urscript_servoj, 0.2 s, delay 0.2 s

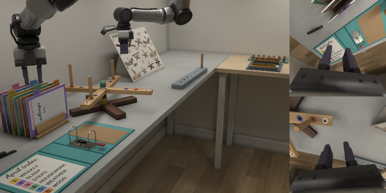R joints 18 40 -51 117 39 -95 26, 352 -198 219, 0 0 -100, 49 -87 0, 30. L joints -4 71 -26 113 59 -72 -15, 330 447 240, 0 0 -100, -73 -69 0, 30. Torso joints 752. Base. Camera -456 1215 518, 42 -85 -32, -90 -44 -2
servoj([0.3085, 0.6966, -0.8821, 2.0492, 0.6756, -1.6566, 0.4551]) # right
rq_move(173) # right
servoj([-0.0769, 1.2334, -0.4531, 1.9676, 1.0262, -1.2515, -0.2582]) # left
rq_move(173) # left
set_torso([0.752])
set_base([0.000, 0.000, 0.0000])

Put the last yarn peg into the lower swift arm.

servoj([0.1777, 0.9904, -0.8432, 2.1211, 0.7573, -1.4340, 0.2260]) # right
servoj([-0.0764, 1.2329, -0.4536, 1.9678, 1.0247, -1.2525, -0.2574]) # left
set_base([0.000, 0.000, -0.0002])
